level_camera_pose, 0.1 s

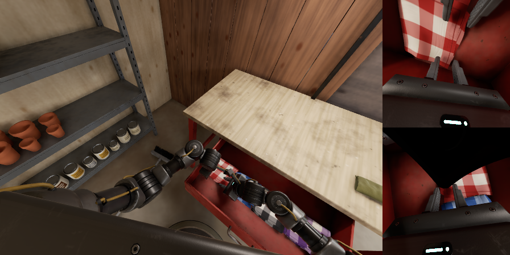R 168 755 258, -33 81 48, 63 -19 76, 31. L 97 752 318, 9 98 18, -63 19 -76, 30. Base. Camera 1458, 0 77 64, 100 0 0
R542689315467581548563481576031 L524688329509598518437519424030 B500500500

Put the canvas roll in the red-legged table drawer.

R540689312467582548563481576034 L522688327509598518437519424033
